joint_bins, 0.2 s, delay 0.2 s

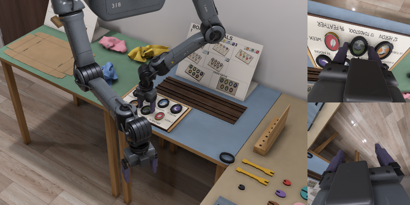R joints 19 -2 -7 78 1 -97 7, 537 -183 247, 0 0 -100, 0 -100 0, 94. L joints 8 28 -108 90 1 -62 46, -11 89 33, 0 0 -100, -86 -51 0, 62. Torso joints 772. Base. Camera 1437 -554 1361, -70 33 -63, 43 90 0

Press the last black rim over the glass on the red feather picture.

128 128 128 129 128 127 128 255 124 142 157 140 107 130 148 168 127 128 128 128
